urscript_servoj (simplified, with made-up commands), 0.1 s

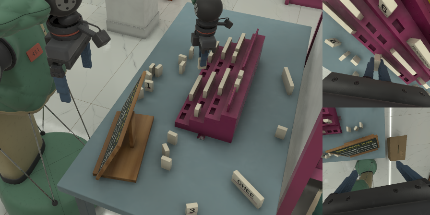R joints -1 121 32 123 -48 95 -136, 488 -371 361, 0 0 -100, 0 -100 0, 110. L joints 117 37 -112 109 -71 79 89, 719 100 104, -1 0 -100, 39 -92 0, 13. Torso joints 499. Base. Camera 813 -919 877, -16 69 -70, 97 24 0
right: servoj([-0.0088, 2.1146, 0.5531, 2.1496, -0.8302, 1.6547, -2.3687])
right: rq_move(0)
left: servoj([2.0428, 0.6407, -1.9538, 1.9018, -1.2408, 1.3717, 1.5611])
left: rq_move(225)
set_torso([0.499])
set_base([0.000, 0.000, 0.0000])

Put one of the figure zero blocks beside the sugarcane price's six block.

right: servoj([-0.0072, 2.1136, 0.5530, 2.1500, -0.8301, 1.6556, -2.3685])
left: servoj([2.0096, 0.6420, -1.9070, 1.8627, -1.2589, 1.4099, 1.1156])
left: rq_move(255)
